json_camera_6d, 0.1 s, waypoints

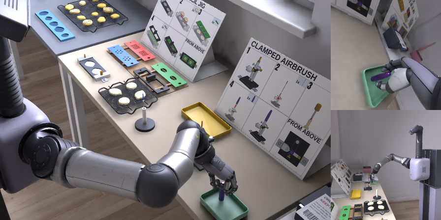R 161 224 1228, 2 82 57, 89 24 -38, 25, tips 12 21 104, 19 58 105, 6 59 105, -8 34 55. Base. Camera 972, -1 -80 -61
{"arm": {"position": [0.161, 0.224, 1.228], "rotation": [0.447, -0.517, 0.730, 0.894, 0.238, -0.379], "gripper": 0.025, "thumb": [0.012, 0.021, 0.104], "index": [0.019, 0.058, 0.105], "middle": [0.006, 0.059, 0.105], "ring": [-0.008, 0.034, 0.055]}, "base": [0.000, 0.000, 0.000]}

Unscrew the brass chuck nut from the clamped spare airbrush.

{"arm": {"position": [0.159, 0.147, 1.176], "rotation": [0.664, -0.449, 0.598, 0.748, 0.385, -0.541], "gripper": 0.025, "thumb": [0.012, 0.021, 0.104], "index": [0.020, 0.057, 0.105], "middle": [0.006, 0.059, 0.105], "ring": [-0.008, 0.034, 0.055]}, "base": [0.000, 0.000, 0.000]}
